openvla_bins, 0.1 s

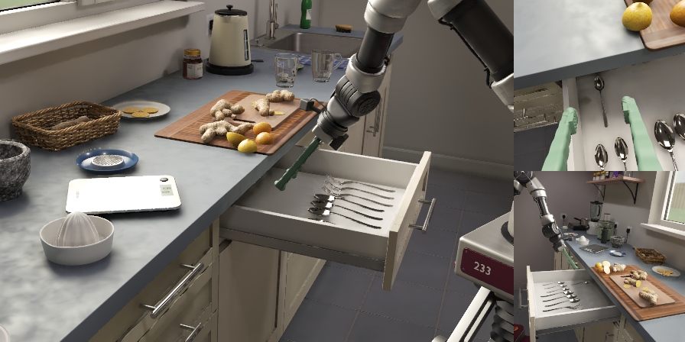R 71 15 1522, -55 68 48, 37 -32 87, 66. Camera 702, 4 -93 -36

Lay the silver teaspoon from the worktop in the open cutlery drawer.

133 118 123 129 129 128 203
